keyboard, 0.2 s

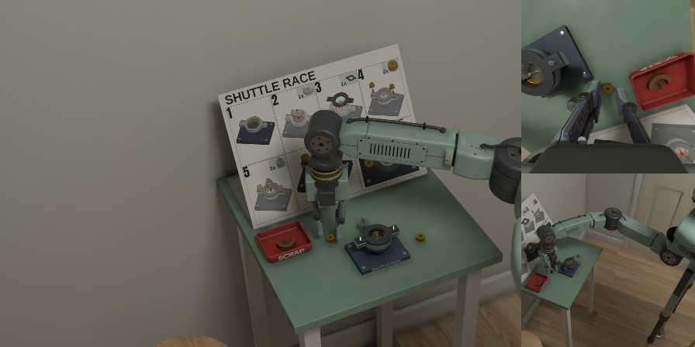R 29 1259 1309, 0 100 0, -100 0 6, 24. Base. Camera 1304, -6 64 76, 100 9 0

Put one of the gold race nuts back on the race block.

> f7
